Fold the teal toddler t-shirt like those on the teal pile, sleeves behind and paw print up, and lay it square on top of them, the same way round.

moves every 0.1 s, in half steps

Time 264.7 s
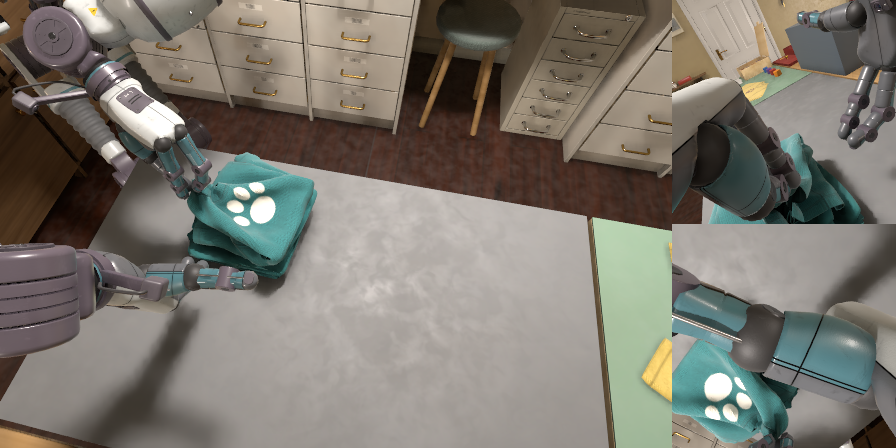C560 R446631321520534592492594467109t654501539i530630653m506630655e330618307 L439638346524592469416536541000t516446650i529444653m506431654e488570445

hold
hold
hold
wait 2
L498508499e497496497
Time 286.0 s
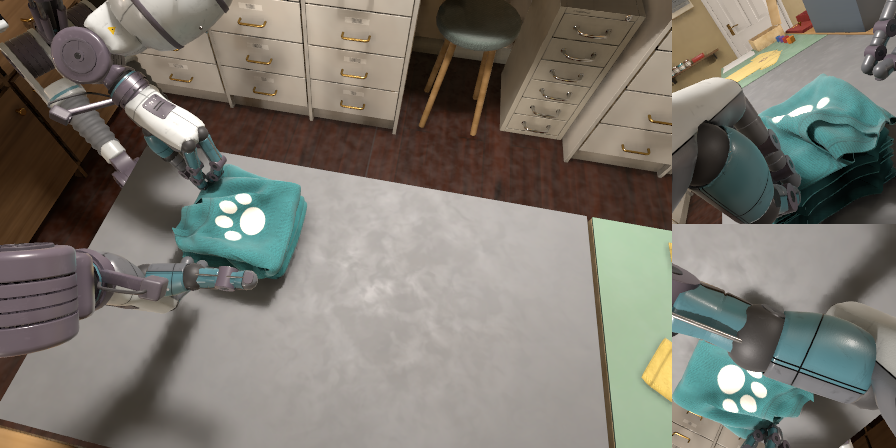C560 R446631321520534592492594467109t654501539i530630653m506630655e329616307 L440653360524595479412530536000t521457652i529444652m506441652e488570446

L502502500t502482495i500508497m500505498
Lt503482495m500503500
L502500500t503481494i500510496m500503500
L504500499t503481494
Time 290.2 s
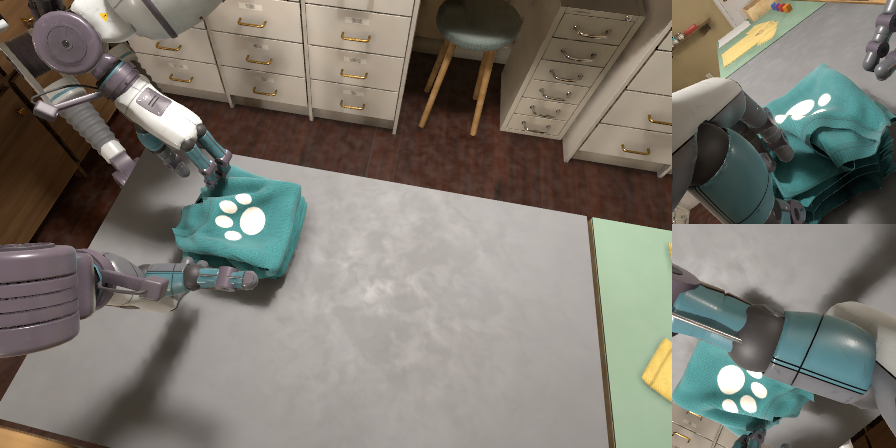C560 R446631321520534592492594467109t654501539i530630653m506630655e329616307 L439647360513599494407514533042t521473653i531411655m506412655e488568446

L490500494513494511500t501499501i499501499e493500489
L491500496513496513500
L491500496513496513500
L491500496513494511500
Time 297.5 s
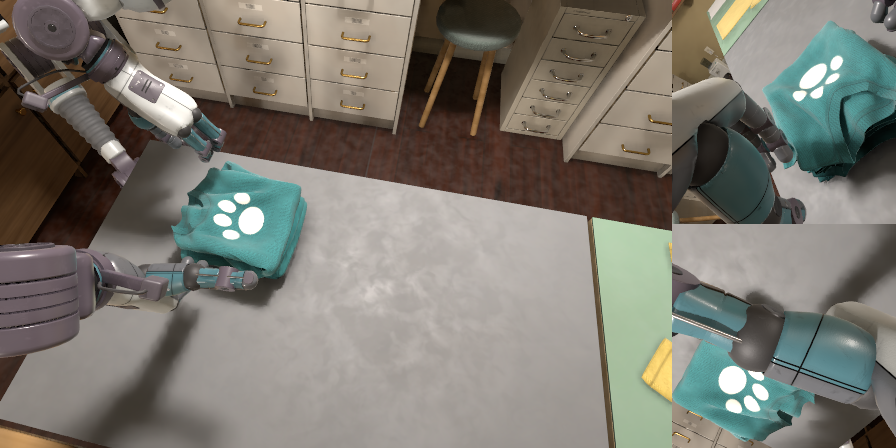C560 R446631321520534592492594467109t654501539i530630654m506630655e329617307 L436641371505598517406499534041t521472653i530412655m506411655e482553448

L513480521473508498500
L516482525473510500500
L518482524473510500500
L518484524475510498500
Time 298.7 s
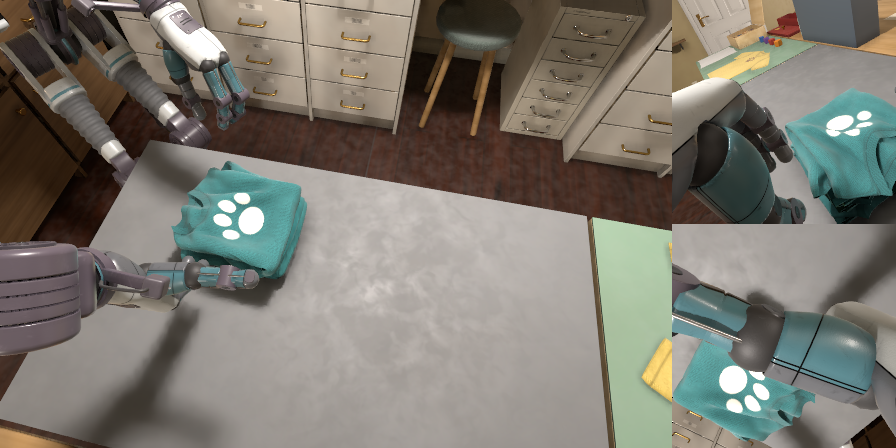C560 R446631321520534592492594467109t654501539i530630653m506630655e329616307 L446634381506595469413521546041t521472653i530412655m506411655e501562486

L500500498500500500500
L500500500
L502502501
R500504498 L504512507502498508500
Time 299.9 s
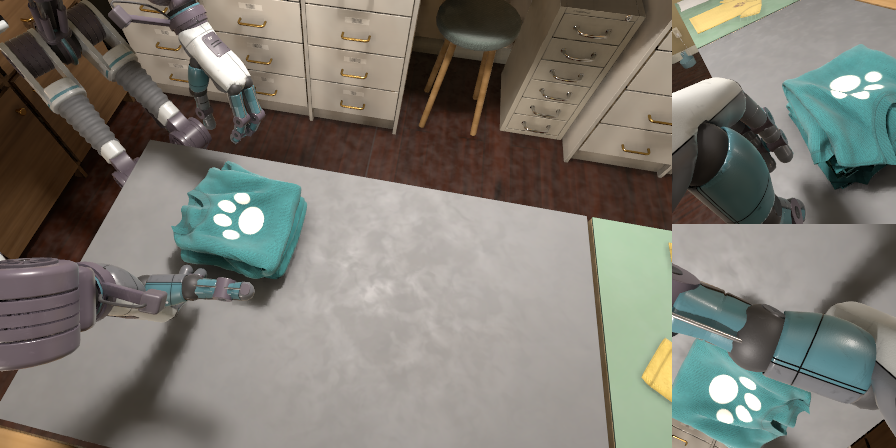C560 R445636320520534592492594467109t654501539i530630654m506630655e327618307 L448647385487596476410498543041t521472653i530412655m506411655e506572494

R497512503 L501532498504498507500
R497514503 L501532498504498507500
R497512505 L501530496501498506500
R499508506 L501524496
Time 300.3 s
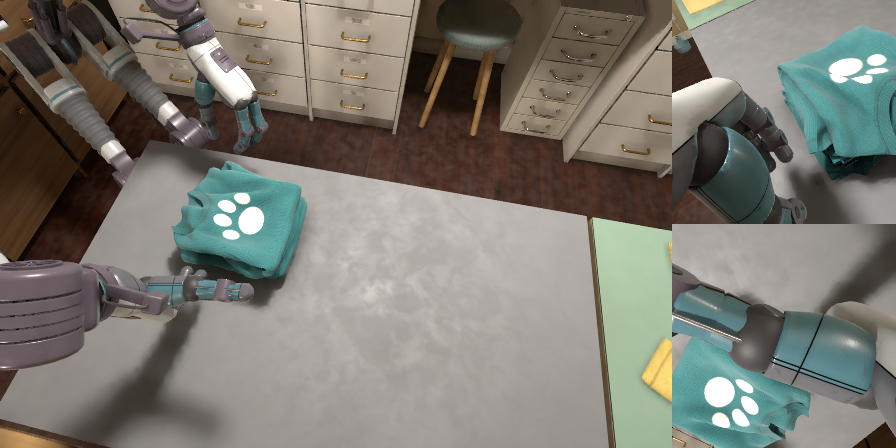C560 R444638321520534592492594467109t654501539i530630653m506630655e326619307 L448653385482596478409493541041t521472653i530412655m506411655e507577494

R500504508 L501516496500500502500
R500502508 L499508494e501500496
R499500506 L498504492e498494490
R499500506 L497500488
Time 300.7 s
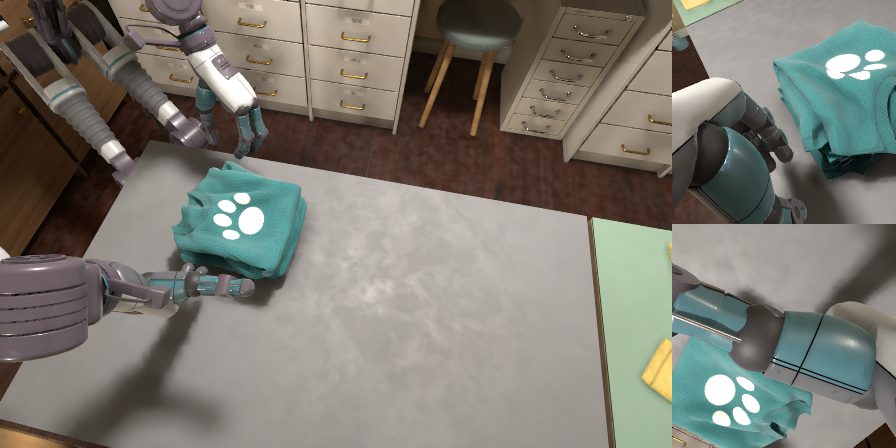C560 R444639322520534592492594467109t654501539i530630654m506630655e326620307 L448655383481596478409492541041t521472653i530412655m506411655e507578492

R502500508 L497500486
R502500508 L497500486
R502500508 L497500486
R502500508 L497500488
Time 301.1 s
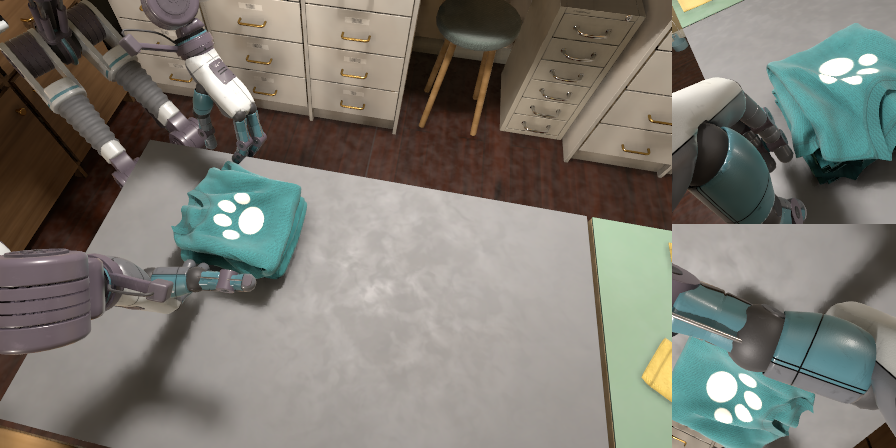C560 R444639324520534592492594467109t654501539i530630653m506630655e325620307 L447655380481596478409492541041t521472653i530412655m506411655e506578489

R502500508 L497500488
R502498508 L499498488
R499498506 L499498488
R501498506 L498496490
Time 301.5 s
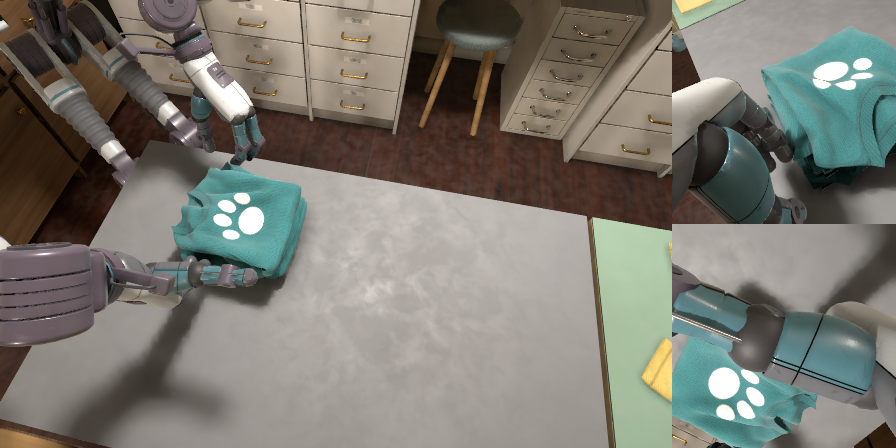C560 R445638325520534592492594467109t654501539i530630654m506630655e325620307 L447654378482596478409492541041t521472653i530412655m506411655e506578486

R501498506 L496496491
R502498508 L497496488
R501498506 L498496490
L499496494
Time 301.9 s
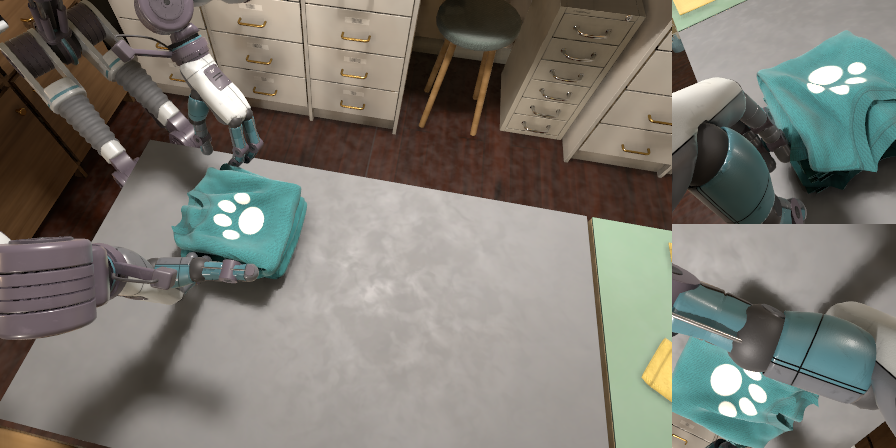C560 R445638326520534592492594467109t654501539i530630654m506630655e326620307 L446654376482596478409492541041t521472653i530412655m506411655e505578484

L500498498
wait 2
R500500492500498498500 L500500498
R500498482
R501498479 L499500496
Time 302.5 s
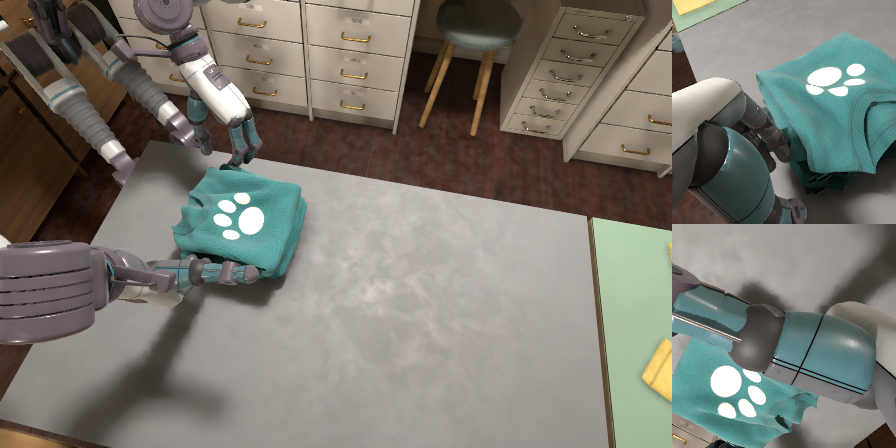C560 R445638325520534592493594467109t654501539i530630654m506630655e326620307 L446653376482596478409492541041t521472653i530412655m506411655e505578484

R506498480 L499500494
R510498483
R515500486 L499500496
R524500488
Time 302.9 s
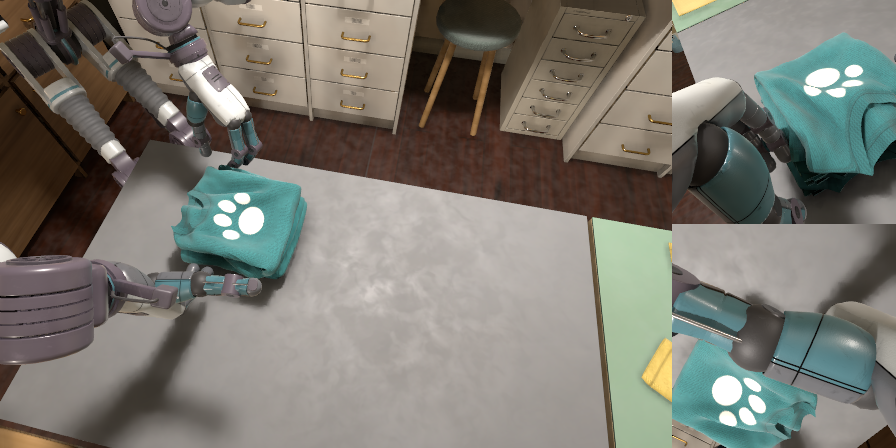C560 R447637321520534592493594467109t654501539i530630653m506630655e329620307 L446653375482596478409492541041t521472653i530412655m506411655e505578483

R532500486
R536500487
R538502489498500500500
R537502491
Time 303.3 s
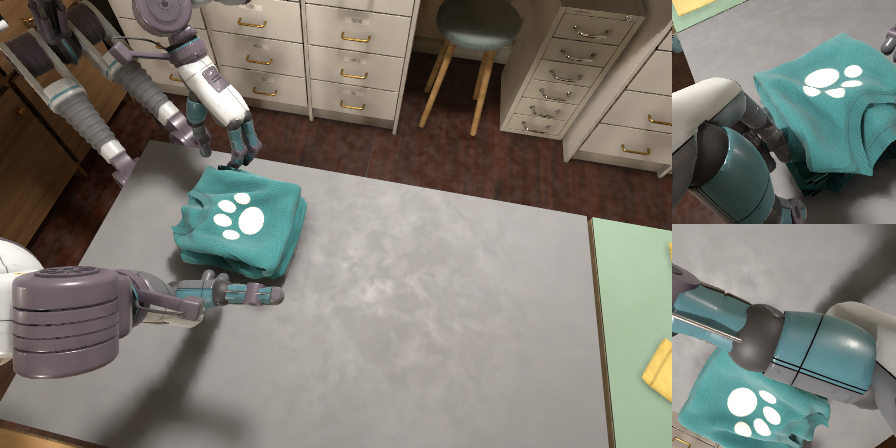C560 R454638318519534592493594466109t654501539i530630653m506630655e337619308 L446653374482596478409492541041t521472653i530412655m506411655e505578483

R535502492
R535502494
R536504496
R534506496
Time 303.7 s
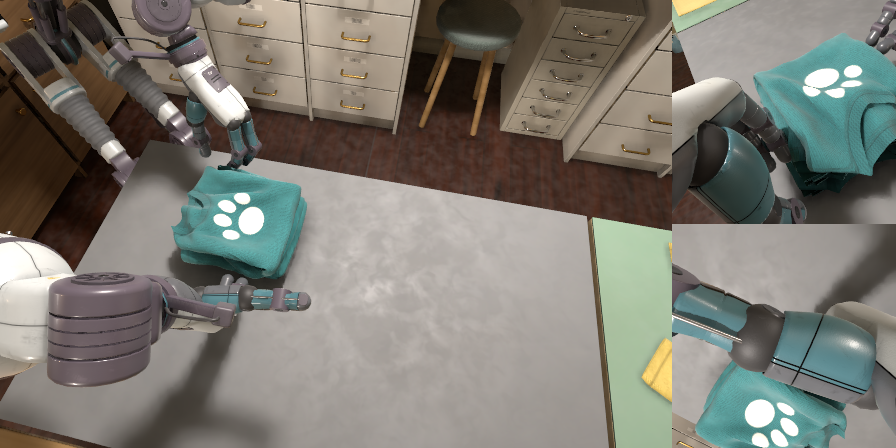C560 R462638317519534592493594466109t654501539i530630653m506630655e345619310 L446653374482596478409492541041t521472653i530412655m506411655e505578483

R531506499
R521502501
R513500503
R507500504
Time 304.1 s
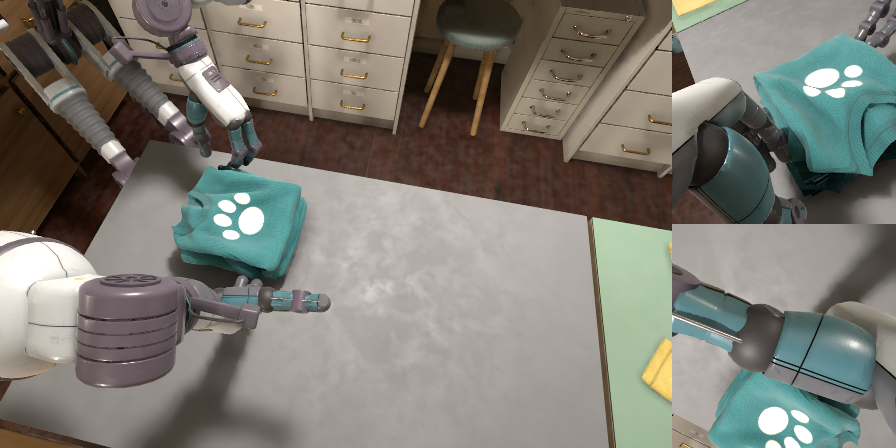C560 R466639317519535592493594466109t654501539i530630654m506630655e350618311 L446653374482596478409492541041t521472653i530412655m506411655e505578483

R506500509
R507500511
R505500511e500494498
R502500510 Le500496502
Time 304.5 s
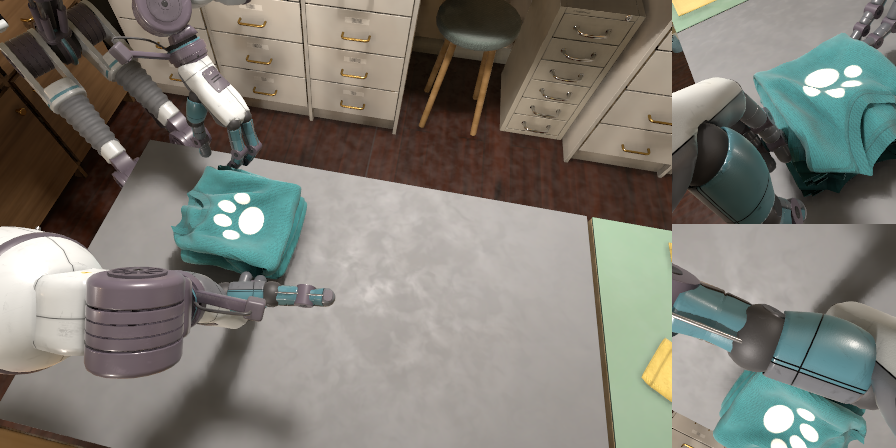C560 R468639319519535592493594466109t654501539i530630654m506630655e351618311 L446653374482596478409492541041t521472653i530412655m506411655e505578483

R502498510
R502496510
R502496510
R502498508
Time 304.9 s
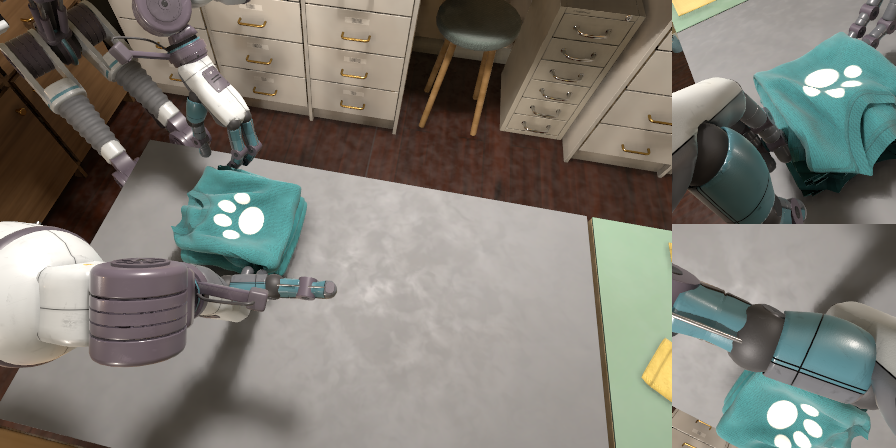C560 R468638321519535592493594466109t654501539i530630653m506630655e351618311 L446653374482596478409492541041t521472653i530412655m506411655e505577483

R502498508
R502498508
R502496508
hold
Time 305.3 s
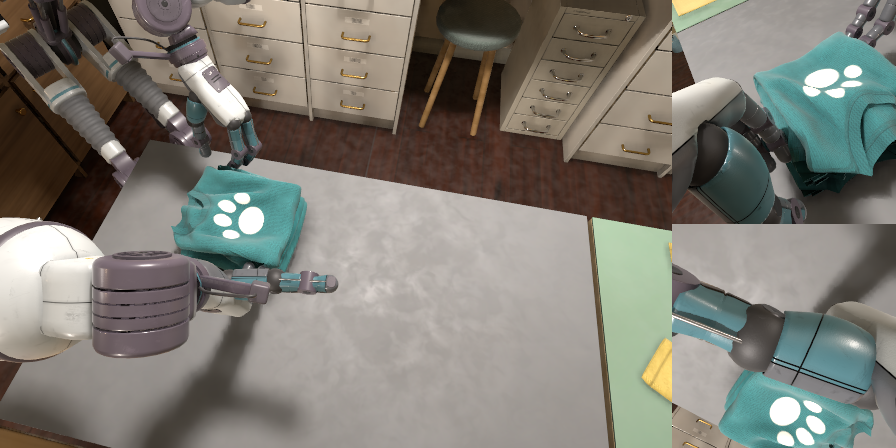C560 R469638322520535592493594466109t654501539i530630653m506630655e351618311 L446653374482596478409492541041t521472653i530412655m506411655e505577483

hold
hold
R499500494t496493520 L502500508t500501500i500499500m500499500
R497500488t476482559 L503500514t500505500i500495500m500495500
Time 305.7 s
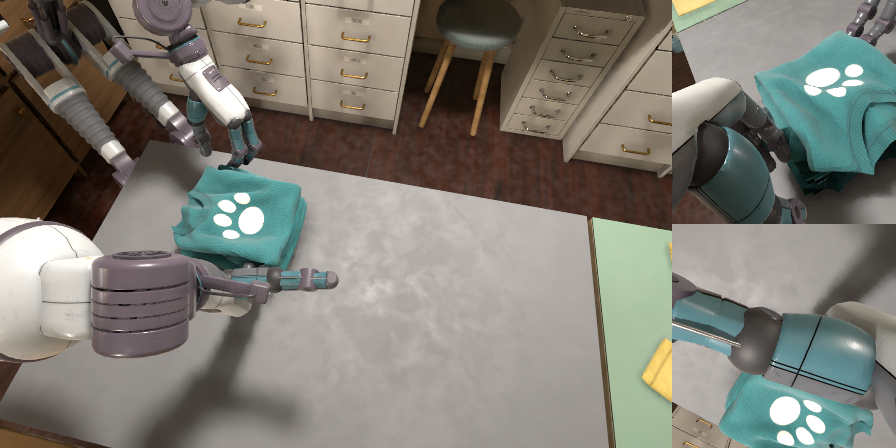C560 R468638322520535592493594466114t652496551i530630653m506630655e351618311 L446653375482596478409492541042t521473653i530411655m506411655e505577483

R496500484t445478584 L504498518t500508500i500492500m500492500
R496498482t410487583 L504498518t500511500i500490500m500490500
R496498482t393503556 L506498517t500511500i500489500m500489500
R496496482 L506496515t500512500i500489500m500489500e503494520
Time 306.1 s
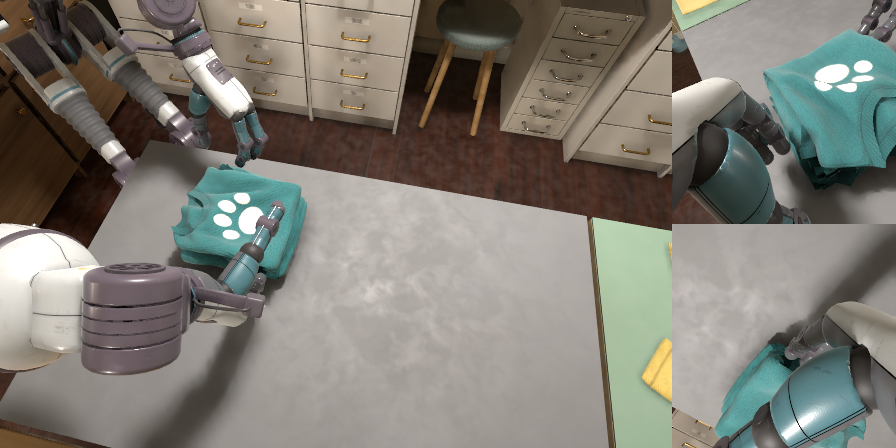C560 R468637318519535592493594466119t546480649i530630654m506630655e351617311 L447653379482596478409492541066t521485654i530399655m506398655e506578487

R495490481498500500500 L510488514500502500500t500511500i500489500m500489500e502488526
R493484479496500499500t488504501 L514482515500502498500t500512500i500489500m500489500e501484529
R491480481494498499500t495502500 L520476516499504496500t500511500i500489500m500489500
R491476481494498499500 L522472513499504496500t500512500i500489500m500489500
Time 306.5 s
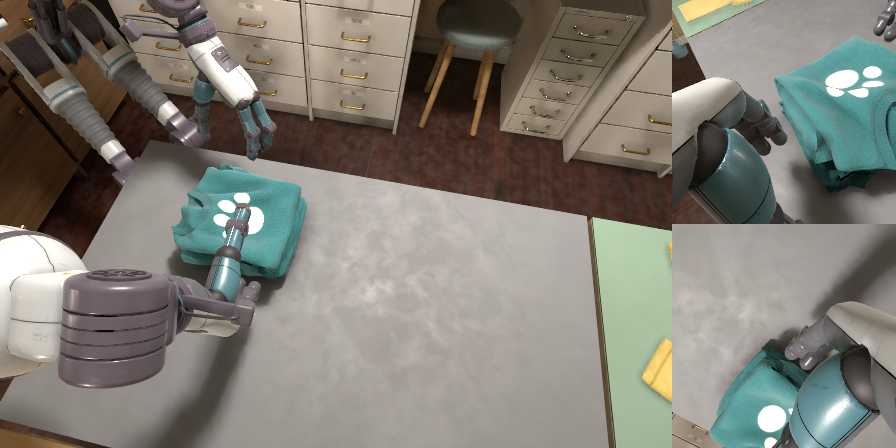C560 R466634314519537591494593463119t522487652i530630654m506630655e351615310 L450649382483596478410494543095t521500654i530384655m506384655e506575493

R491472481492498500500 L525470510497504497500t500511500i500489500m500489500
R489474480490498500500 L525470510497506497500t500511499i500491500m500489500
R485474481487498499500 L529468510497506495500t500508498i499494499m500491499
R482472484487496497500 L531466509499506494500i500496499
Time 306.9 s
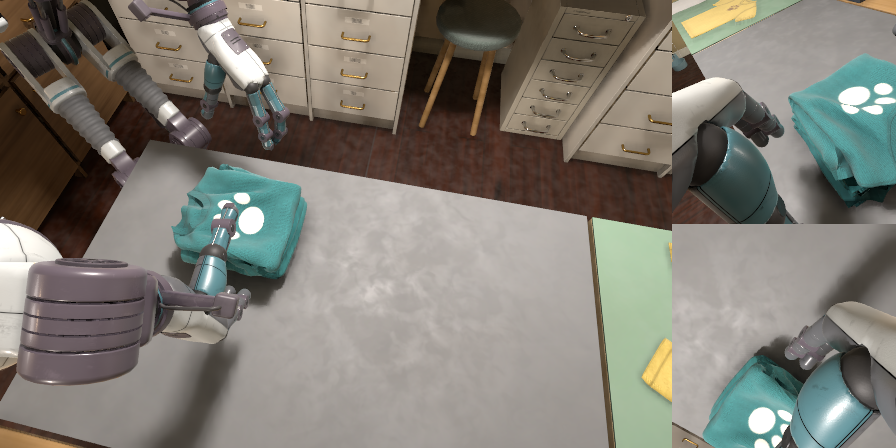C560 R464629310518543588495590457119t521487652i530630654m506630655e350610310 L455643384485596476411497546118t521511653i530373654m506372655e506573502

R478470485485496497500 L534464506499508494500i500497499m500497500e495484540
R478468485483496498500e478462493 L538462505496508493500e495484547
R475468483481496498500e473452492 L542460504496508493500
R474468486479494499500e474458494 L543460506496508493500
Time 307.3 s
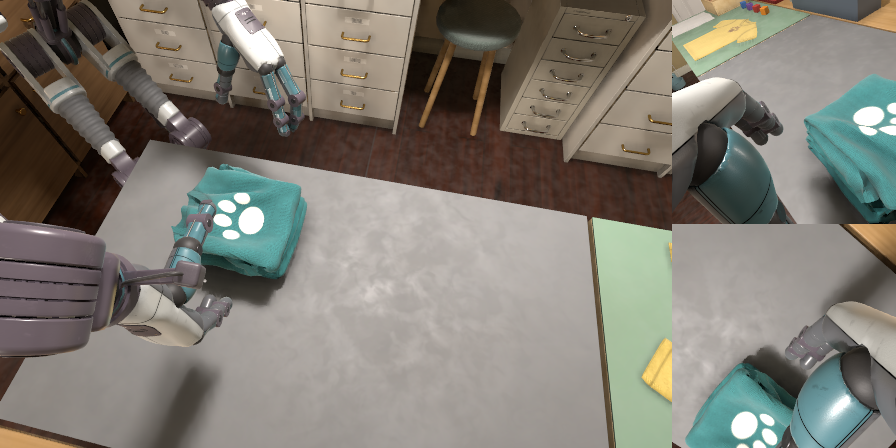C560 R459623307516554583498584446119t521487652i530630653m506630655e344603308 L463635385488596476414502551119t521514652i530370654m506369655e506571511

R474472488481494498500e472468494 L542462504496508493500
R476474487481494498500e474478496 L542466502496506493500
R477476489481496498500 L542468502497506495500
R477476491481496496500 L541466500497508495500
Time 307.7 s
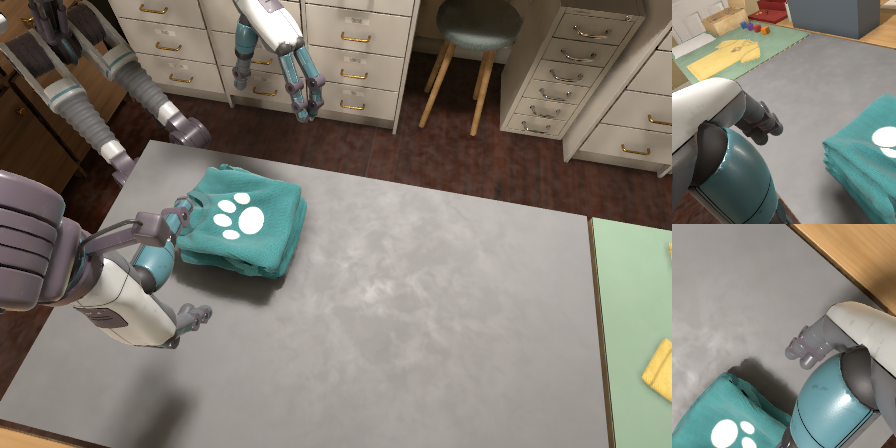C560 R454618304514565575501576434119t521487652i530630654m506630655e339598307 L472627386491596474417508556119t521514652i530370653m506369655e505570520

R475480492481496498500 L540470503497508495500
R475480492481494498500 L541468500496506493500
R473484492481494498500 L541470500496506493500
R474486494481494498500 L541472500496508493500e494498526
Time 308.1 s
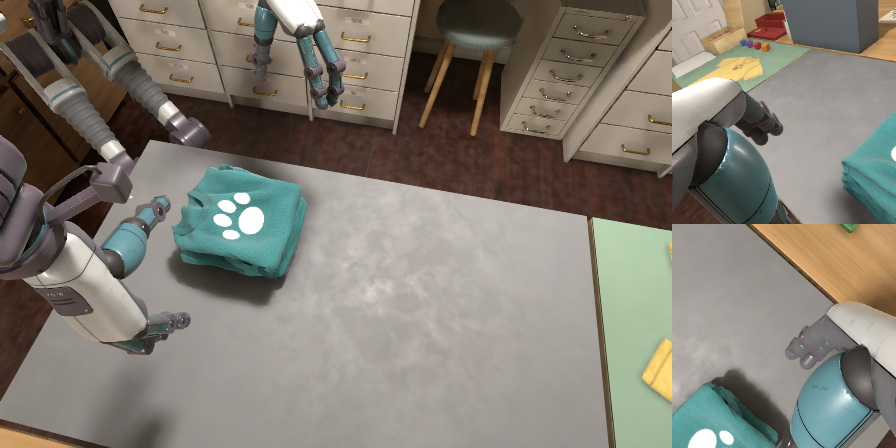C560 R448614301513576564505564423119t521487652i530630654m506630655e333595307 L482620386495596472422514561119t521514652i530370653m506369655e504571526

R472484496481496498500 L543474498496508493500e494496526
R474486496483496498500 L541474498497506495500
R483494498489496498500 L525484500
R496498499496498499500 L508494500500502498500
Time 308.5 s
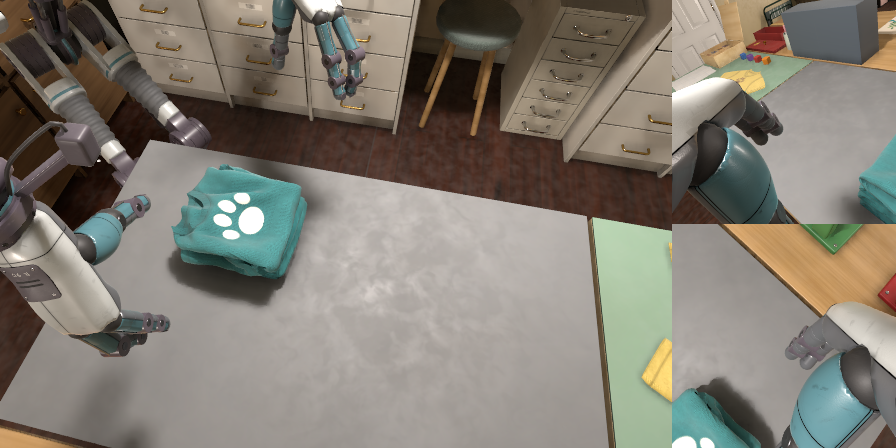C560 R443612301512582556508555417119t521487652i530630654m506630655e327593306 L489616386497596471424517563119t521514652i530370653m506369655e503571530

R502500500
hold
hold
L500500500
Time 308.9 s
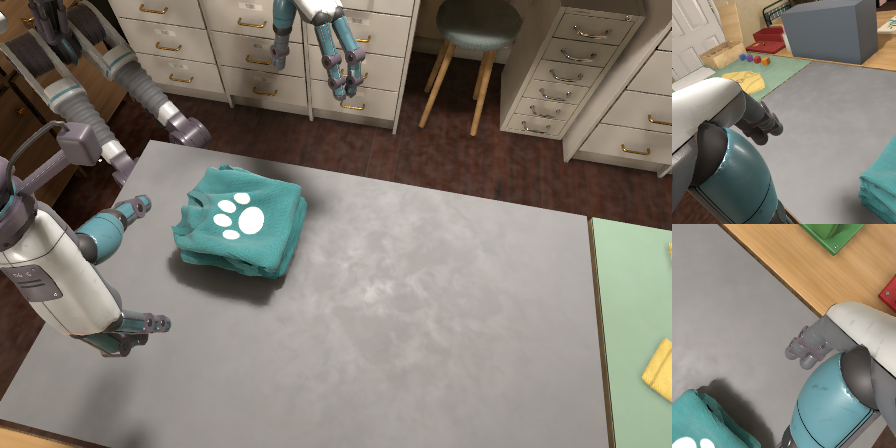C560 R443612300512582556508555417119t521487652i530630654m506630655e327593306 L489616386497596471425517564119t521514652i530370653m506369655e503571530

hold
hold
hold
hold
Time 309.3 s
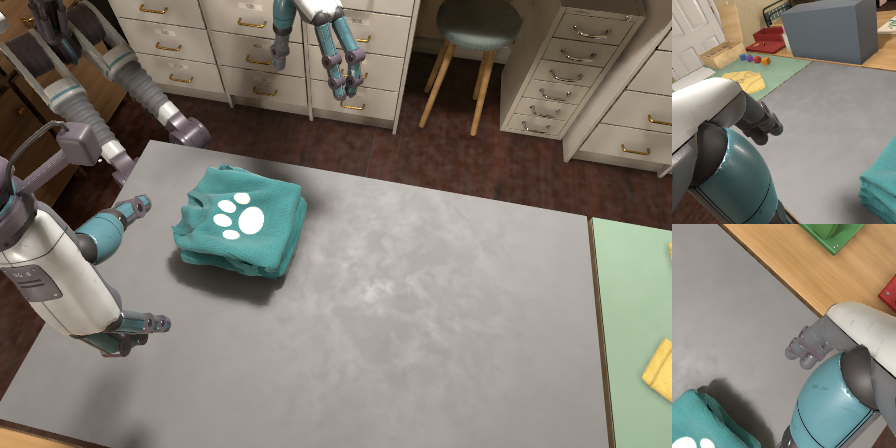C560 R443612300512582556508555417119t521487652i530630654m506630655e327593306 L489616386497596471425517564119t521514652i530370653m506369655e503571530

hold
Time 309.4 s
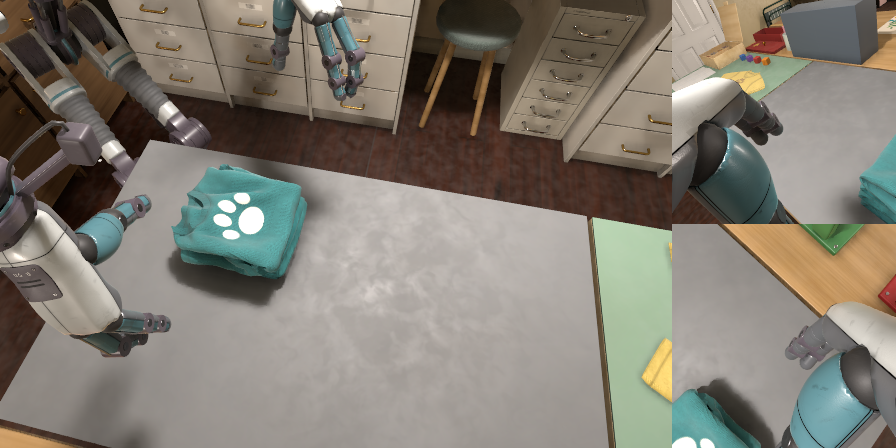C560 R443612300512582556508555417119t521487652i530630654m506630655e327593306 L489616386497596471425517564119t521514652i530370653m506369655e503571530

hold
hold
hold
hold
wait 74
done
